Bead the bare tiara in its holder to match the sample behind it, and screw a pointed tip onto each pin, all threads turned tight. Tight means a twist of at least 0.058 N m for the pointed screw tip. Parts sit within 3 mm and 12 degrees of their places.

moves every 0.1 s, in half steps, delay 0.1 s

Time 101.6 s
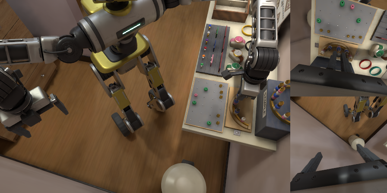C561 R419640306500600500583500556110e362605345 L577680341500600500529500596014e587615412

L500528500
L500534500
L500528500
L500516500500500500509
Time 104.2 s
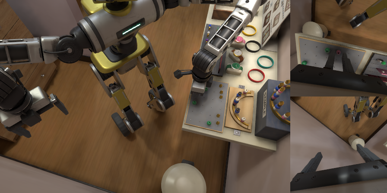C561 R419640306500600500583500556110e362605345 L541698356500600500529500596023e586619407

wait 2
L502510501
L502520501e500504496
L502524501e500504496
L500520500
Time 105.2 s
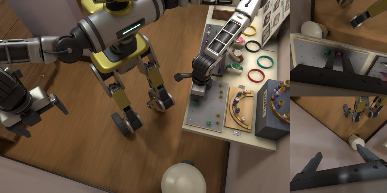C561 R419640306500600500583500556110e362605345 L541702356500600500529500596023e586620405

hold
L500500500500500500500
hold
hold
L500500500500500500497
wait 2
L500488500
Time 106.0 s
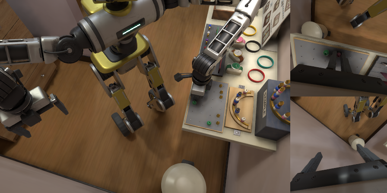C561 R419640306500600500583500556110e362605345 L541703355500600500529500596014e586620406

L503476499
L510472496
L523472492
L544464482
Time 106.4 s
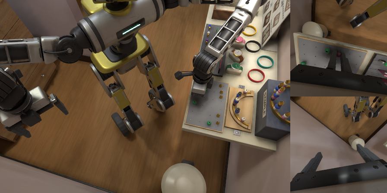C561 R419640306500600500583500556110e362605345 L542699355500600500529500596014e586619407

L563456474
L578450469
L583446467
L585446466
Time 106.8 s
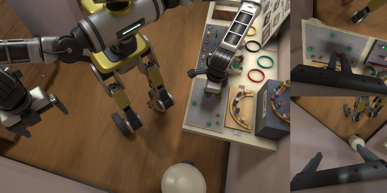C561 R419640306500600500583500556110e362605345 L554690350500600500529500596014e587616412

L584450465e497484503
L573456470
L558466476
L537478485
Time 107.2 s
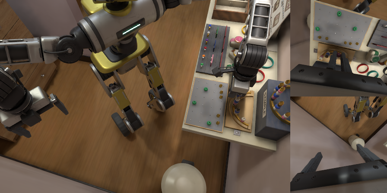C561 R419640306500600500583500556110e362605345 L572679343499600500529500596014e587614413

L521488491
L510496496
hold
hold
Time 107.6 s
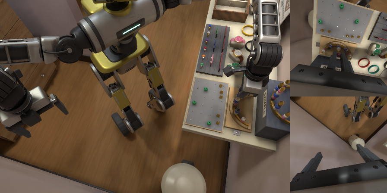C561 R419640306500600500583500556110e362605345 L577676341499600500529500596014e586614412

hold
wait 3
L500508500
L500518500
L500522500
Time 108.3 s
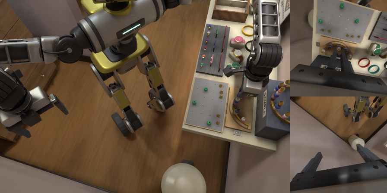C561 R419640306500600500583500556110e362605345 L577677341500600500529500596014e587614412

L500522500
L500522500
L500522500
L500520500
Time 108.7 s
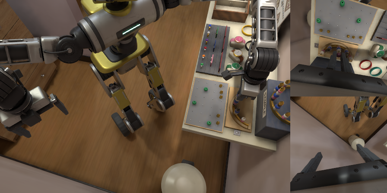C561 R419640306500600500583500556110e362605345 L577681341500600500529500596014e587616411

L500516500500500500509
L500510500
hold
hold
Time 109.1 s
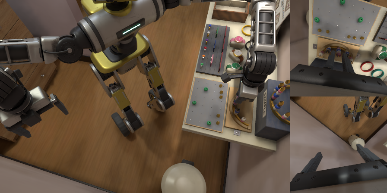C561 R419640306500600500583500556110e362605345 L577685341500600500529500596023e587617411

hold
hold
L500484500500496500500
L498468499500488500500
L494454493500470500500
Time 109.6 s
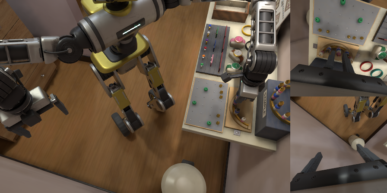C561 R419640305500600500583500556110e362605345 L577682341500600500527500596023e587617411

L486452488500450500500e488468488
L477470477500440500500
L467498469500434500500
L461528462500418500500
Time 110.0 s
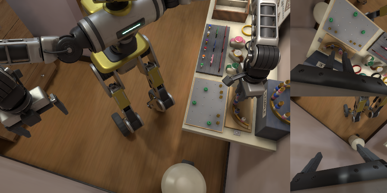C561 R419640306500600500583500556110e362605345 L573675337500600500491500600023e585612409

L459548459500398500500
L459562459500388500500e477510447
L460568462500390500497e475514446
L464568466500404500500e475518451
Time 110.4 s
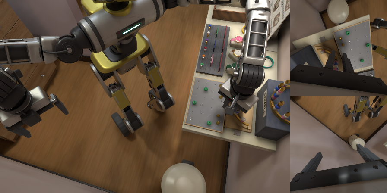C561 R419640306500600500583500556110e362605345 L565686329500600500426500567022e580613399

L471562471498424499500
L480544481498454499500
L488524488500480500500
L495510496500494500500
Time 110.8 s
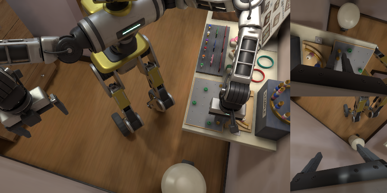C561 R419640305500600500583500556110e362605345 L559697324500600500404500527020e576617390

hold
hold
hold
hold
L500510500
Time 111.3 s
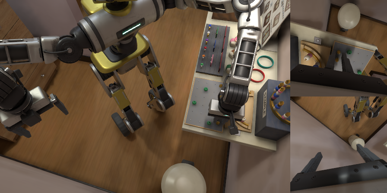C561 R419640306500600500583500556110e362605345 L559698323500600500403500525020e575618389

L500520500
L500524500
L500520500
hold
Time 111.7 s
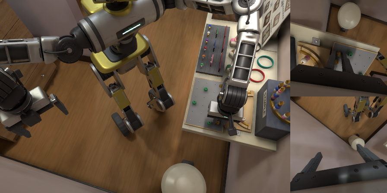C561 R419640305500600500583500556110e362605345 L559701323500600500403500526020e575619388

L500504500
hold
L500500500500500500489
hold
hold
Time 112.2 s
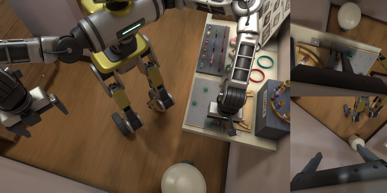C561 R419640306500600500583500556110e362605345 L559702323500600500403500526011e575620388

hold
L500500500500500500496
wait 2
L500484500500492500500
L504468502500480500500
L518452499500454500500
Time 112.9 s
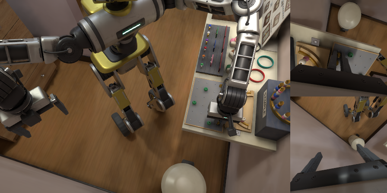C561 R419640305500600500583500556110e362605345 L559701323500600500403500523012e575620388

L537446500500428500500
L555450499500408500500
L567458500500398500500
L572466499500404500500e502482512
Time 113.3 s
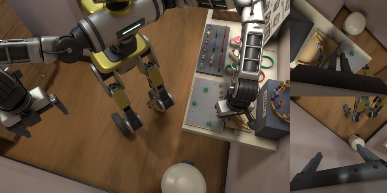C561 R419640306500600500583500556110e362605345 L566691323500600500403500476012e576614391

L567474500500420500500e500486506
L548484498500450500500
L529494499500478500500
L511500500501494498500
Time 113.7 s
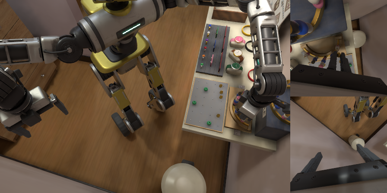C561 R419640306500600500583500556110e362605345 L579685323499600500432499427012e577612393

hold
L500500500500500500500
hold
L500500500
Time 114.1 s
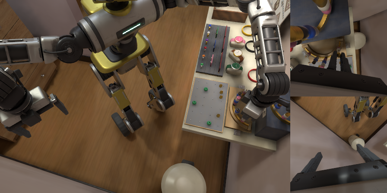C561 R419640306500600500583500556110e362605345 L581685323500600500434500425012e577612393

hold
hold
L500508500
L500518500
L500524500
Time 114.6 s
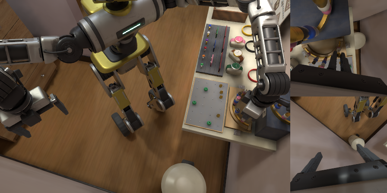C561 R419640306500600500583500556110e362605345 L581685323500600500434500425012e577612393

L500524500
L500518500
L500512500500508500500
L500506500500546500500
